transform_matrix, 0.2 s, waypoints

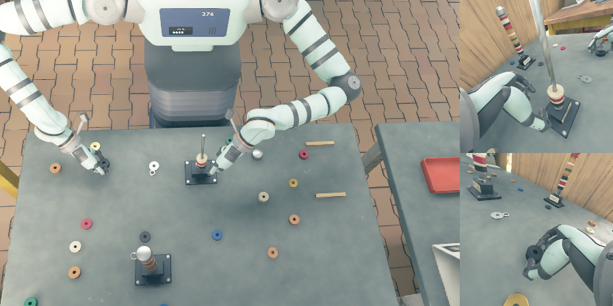R 391 -291 10, -16 44 -88, 94 35 0, 16, tips 14 19 91, 14 58 91, 5 37 56. L 448 38 114, -25 -34 -91, -87 50 5, 25, tips 13 -12 91, 13 -64 92, 5 -37 57. Base. Camera 899 -55 1142, -42 13 -90, 9 99 10
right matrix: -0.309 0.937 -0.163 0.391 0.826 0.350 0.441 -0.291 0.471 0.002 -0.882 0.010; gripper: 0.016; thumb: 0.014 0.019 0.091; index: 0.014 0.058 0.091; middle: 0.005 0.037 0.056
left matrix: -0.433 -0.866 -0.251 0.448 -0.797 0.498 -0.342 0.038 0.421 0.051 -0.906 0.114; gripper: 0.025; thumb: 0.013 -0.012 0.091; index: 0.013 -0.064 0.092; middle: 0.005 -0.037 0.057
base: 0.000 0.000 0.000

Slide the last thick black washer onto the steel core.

right matrix: -0.308 0.937 -0.164 0.409 0.827 0.349 0.441 -0.267 0.470 0.001 -0.882 0.070; gripper: 0.002; thumb: 0.014 0.027 0.088; index: 0.016 0.049 0.088; middle: 0.005 0.038 0.053
left matrix: -0.433 -0.866 -0.251 0.456 -0.797 0.498 -0.343 0.137 0.421 0.051 -0.905 0.092; gripper: 0.028; thumb: 0.013 -0.010 0.090; index: 0.013 -0.068 0.091; middle: 0.005 -0.036 0.062
base: 0.001 -0.001 0.000
